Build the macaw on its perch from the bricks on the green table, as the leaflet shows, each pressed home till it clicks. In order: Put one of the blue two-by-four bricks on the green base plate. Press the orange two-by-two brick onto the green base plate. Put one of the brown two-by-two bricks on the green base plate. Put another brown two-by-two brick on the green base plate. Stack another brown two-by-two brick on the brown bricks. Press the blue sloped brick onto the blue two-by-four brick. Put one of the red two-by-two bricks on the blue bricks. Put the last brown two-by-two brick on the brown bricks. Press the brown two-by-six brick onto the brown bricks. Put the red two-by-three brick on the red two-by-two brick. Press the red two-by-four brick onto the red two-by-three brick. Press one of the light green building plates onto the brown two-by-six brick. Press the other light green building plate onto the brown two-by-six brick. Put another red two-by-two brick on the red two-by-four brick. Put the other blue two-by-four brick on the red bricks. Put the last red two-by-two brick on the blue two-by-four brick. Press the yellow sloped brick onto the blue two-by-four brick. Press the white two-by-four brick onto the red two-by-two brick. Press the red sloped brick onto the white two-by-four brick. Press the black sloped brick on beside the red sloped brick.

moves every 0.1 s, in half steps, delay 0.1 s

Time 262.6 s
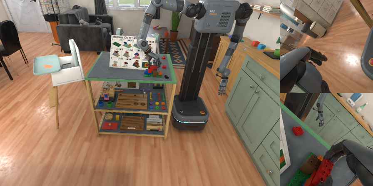C536 R532655567500600494600500496057t517509623i527583625m506583625r486543557e532537610 L724746602514597481553509584096t517513622i529394623m506393625r482393621e737613644

R491500506
R497502501
R503504495
R505502492
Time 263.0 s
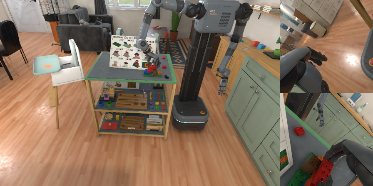C536 R531655568500600494600499496057t517509623i527583625m506583625r486543557e532537610 L724746602514597481553509584096t517513622i529394623m506393625r482393621e737613644

R504500490
R505500496
R505502503
R502504504
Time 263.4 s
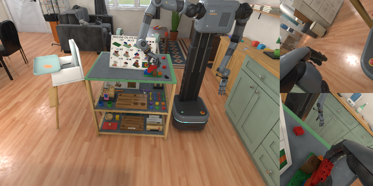C536 R531655567500600495600500496057t517509623i527583625m506582625r486543557e532538610 L724746602514597481553509584096t517513622i529394623m506393625r482393621e737613644

R501504503
R500508500
R500512500
R500514500
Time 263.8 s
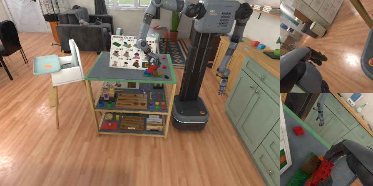C536 R531655567500600494600500496057t517509623i527583625m506582625r486543557e532538610 L725746602514597481553509584096t517513622i529394623m506393625r482393621e737613644

R500516500
hold
hold
R499518502
R499524502
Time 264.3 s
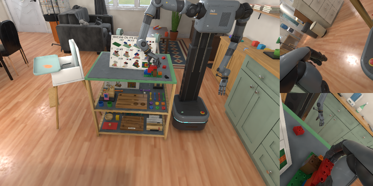C536 R532656567500600494600500496057t517508623i527582624m506582624r486543557e532538610 L725746602514597481553509584096t517513622i529394623m506393625r482393621e737613644

R500526500
R500526500 L498498499
R498526499507500497500
R497526498509500496500
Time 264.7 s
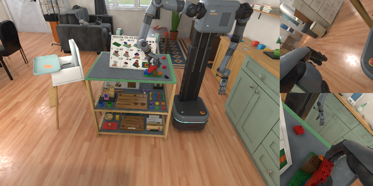C536 R532656567499600494600501496057t517508623i527582624m506581624r486543557e532539610 L725746602514597480553509584096t517513622i529394623m506393625r482393621e737613644

R497526501498500496500
R499526506485500498500
R498526503490500496500
R497524501503500495500
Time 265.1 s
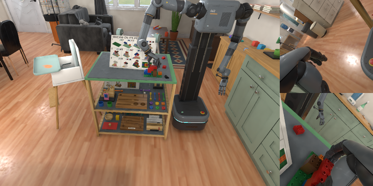C536 R532656567498600492600501496057t517508623i527582624m506581624r486543557e532538611 L725746602514597481553509584096t517513622i529394623m506393625r482393621e737613644

R498512499508498495500
R498502499
R497500501
hold
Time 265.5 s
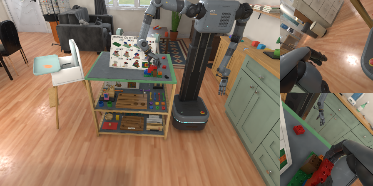C536 R532656567499600494600501496057t517508623i527582624m506582624r486543557e532538610 L724746601514597481553509584096t517513622i529394623m506393625r482393621e737613644

hold
hold
hold
hold
Rt501517499i499492500m500492499
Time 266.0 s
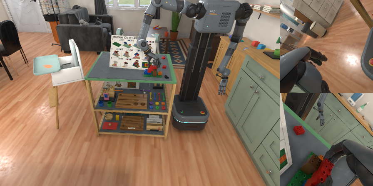C536 R532656567500600494600500496057t517508623i527582624m506582624r486543557e532538610 L724746602514597481553509584096t517513622i529394623m506393625r482393621e737613644

Rt501500500i500499500m500499500
Rt500499500i500501500m500501500
Rt500499500i500501500m500501500
Rt500499500i500502500m500502500
Rt500498500i500502500m500502500
Rt500495500i501507500m500507500r500499504
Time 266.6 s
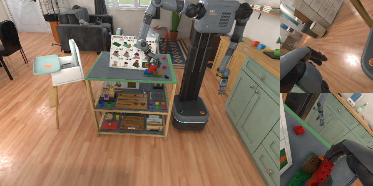C536 R531656567500600494600500496063t517505623i527585625m506585625r486543557e532538611 L724746602514597481553509584096t517513622i529394623m506393625r482393621e737613644

Rt500497500i500505500m500505500r500499505
Rt500499500i500502500m500503500r500499505
Rt500501500r500499505
Rr500499504
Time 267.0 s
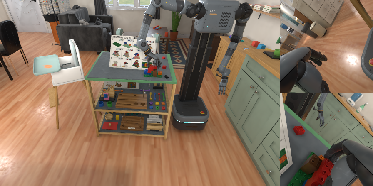C536 R531656567500600494600500496071t517502623i528590625m506590625r487542562e532538611 L724746602514597481553509584096t517513622i529394623m506393625r482393621e737613644

Rt500501500r500499504
R501498498
R501494498
R500492500
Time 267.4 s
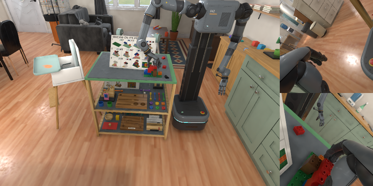C536 R532656567500600494600500496070t517503623i527590625m506590625r487540567e532538611 L724746602514597481553509584096t517513622i529394623m506393625r482393621e737613644

hold
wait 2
Rt500507500i500495500m500495500
hold
Rt500507500i500495500m500495500
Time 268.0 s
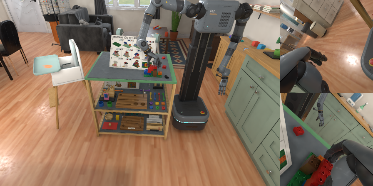C536 R531655567500600494600500496067t517505623i527588625m506589625r487540567e532537611 L724746602514597481553509584096t517513622i529394623m506393625r482393621e737613644

Rt500500501i500495500m500495500
Ri500501500m500499500
Rt501513500i500495500m500495499r500500499
Rt501527497i499490499m500491498r500500497
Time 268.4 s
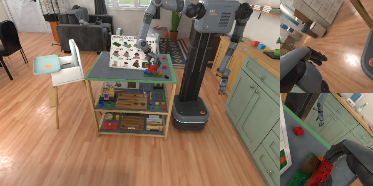C536 R532655567500600494600500496062t517506624i527584625m506584625r487540567e532537611 L724746602514597481553509584096t517513622i529394623m506393625r482393621e737613644

Rt502535493i499484498m500486497
Rm500485497r500500497
Rt503533493i499483498m500484496r500500497
Rm500484497r500500497
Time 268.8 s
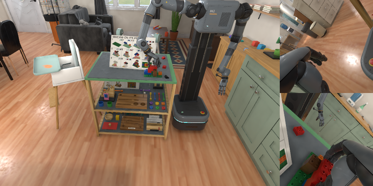C536 R531655567500600494600500496057t516510624i527584625m506584624r487541564e532537611 L724746602514597481553509584096t517513622i529394623m506393625r482393621e737613644

Rr500500497
R500504500
R500514500r500501497
R500522500
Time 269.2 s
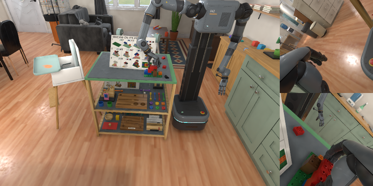C536 R531655567500600494600500496057t516510623i527584624m506584624r487541560e532537611 L724746602514597481553509584096t517513622i529394623m506393625r482393621e737613644

R500524500
R500526500i499484499r500501498
hold
R499516502
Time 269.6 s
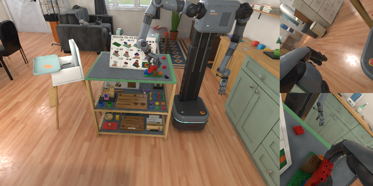C536 R532656567500600494600500496057t516509623i527583624m506583624r487542557e532539611 L725746602514597481553509584096t517513622i529394623m506393625r482393621e737613644

R499502502
R499498502
R500498500
R500498500
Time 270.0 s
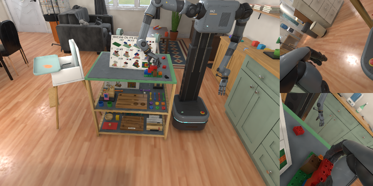C536 R532655567500600494600500496057t516510623i527584625m506584624r486542556e532538611 L724746601514597481553509584096t517513622i529394623m506393625r482393621e737613644

hold
hold
hold
Rt501517499i499492500m500492499
Rt501500500i500500501m500499500
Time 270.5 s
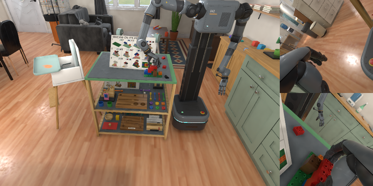C536 R532655567500600494600500496058t516510623i527584625m506584624r486542556e532537611 L724746602514597481553509584096t517513622i529394623m506393625r482393621e737613644

Rt500499500i500501500m500501500
Rt500499500i500502500m500502500
Rt500499500m500502500
Rt500498500i500503500m500503500
Rt500492500i501508500m500508500r500499504
Rr500498506
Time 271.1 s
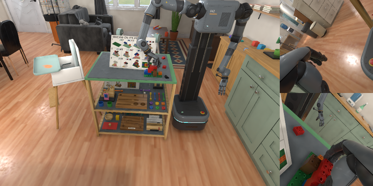C536 R531655567500600494600500496064t516506623i527587625m506587624r486542556e532537611 L724746602514597481553509584096t517513622i529394623m506393625r482393621e737613644

Rt501495500i500503499m500504500r500498508
Rt501499500
R500494500r500500504
R500482500t500501500
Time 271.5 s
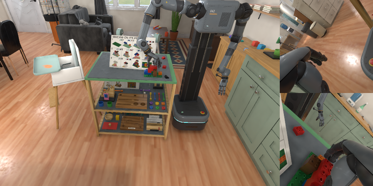C536 R532655567500600494600500496077t517499623i528592625m506593624r487540564e532537611 L724746602514597481553509584096t517513622i529394623m506393625r482393621e737613644

R500468500
R502458501
R500462500
R500480500
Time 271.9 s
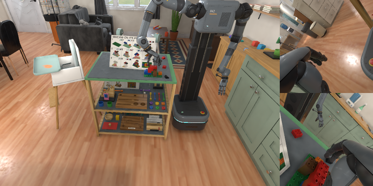C536 R531649567500600494600500496076t517500623i528592624m506593624r487540566e534532611 L724746602514597481553509584096t517513622i529394623m506393625r482393621e737613644

hold
hold
hold
hold
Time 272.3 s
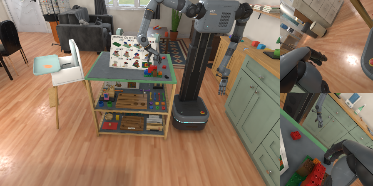C536 R531647567500600494600500496076t517500623i528592624m506593624r487540566e534529611 L724746602514597481553509584096t517513622i529394623m506393625r482393621e737613644

Ri500501500m500499500
Rt500497500i500504501m500488499
Rt500492500i501508501m500463482
Rt500489499i501510500m500456463
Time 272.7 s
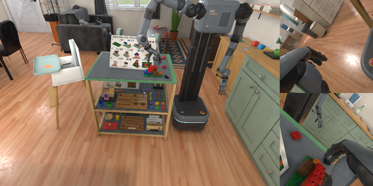C536 R532647567500600494600500496076t517499623i528594625m506590624r487540566e534530611 L724746602514597481553509584096t517513622i529394623m506393625r482393621e737613644

Rt500491498i501507498m500468459
hold
hold
Rm500499494
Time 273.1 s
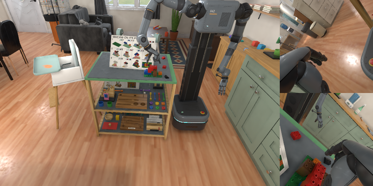C536 R531647567500600494600500496068t517488622i529601625m506545582r487540566e534530611 L724746602514597481553509584096t517513622i529394623m506393625r482393621e737613644

Rm500500495
hold
hold
hold
